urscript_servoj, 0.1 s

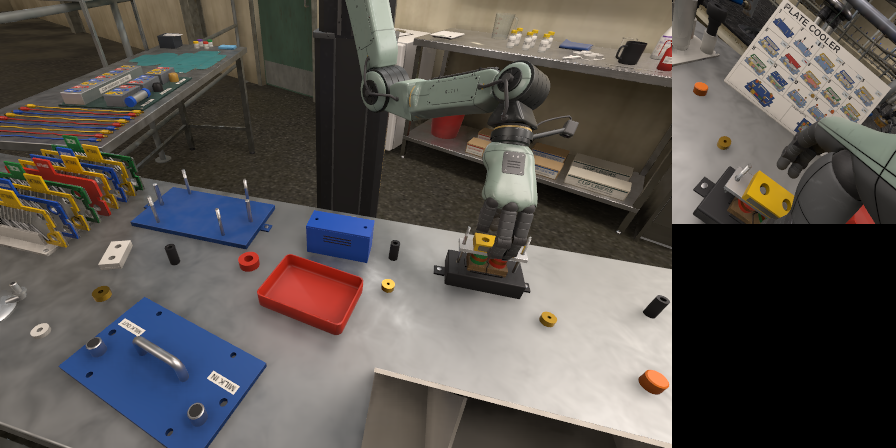R joints -48 20 91 -28 -86 46, 545 389 118, 0 0 -100, 100 -4 0, 62, tips 19 15 148, 31 97 150, 8 97 150, -13 48 80. Torso joints 715. Camera 1079 192 518, -77 -16 -62, -21 98 2
servoj([-0.8317, 0.3513, 1.5893, -0.4800, -1.5022, 0.7958])
rq_move(117)
set_thumb([0.019, 0.015, 0.148])
set_index([0.031, 0.097, 0.150])
set_middle([0.008, 0.097, 0.150])
set_ring([-0.013, 0.048, 0.080])
set_torso([0.715])

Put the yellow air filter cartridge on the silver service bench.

servoj([-0.8321, 0.3442, 1.5707, -0.4815, -1.4784, 0.8082])
rq_move(136)
set_thumb([0.019, 0.020, 0.148])
set_index([0.031, 0.092, 0.150])
set_middle([0.009, 0.091, 0.149])
set_ring([-0.013, 0.048, 0.079])
